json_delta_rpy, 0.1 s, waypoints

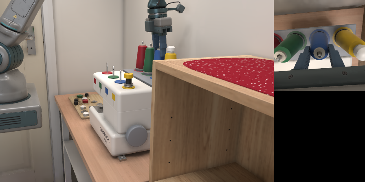R 579 -232 1023, 10 -1 -99, 1 -100 1, 38. Camera 114 -1116 1160, 38 88 -27, 92 -39 2

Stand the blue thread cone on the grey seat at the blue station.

{"arm": {"position": {"x": 0.2, "y": -0.1, "z": 0.0}, "rotation": {"roll": 0.0, "pitch": 0.9, "yaw": -0.1}, "grip": 0.46}}
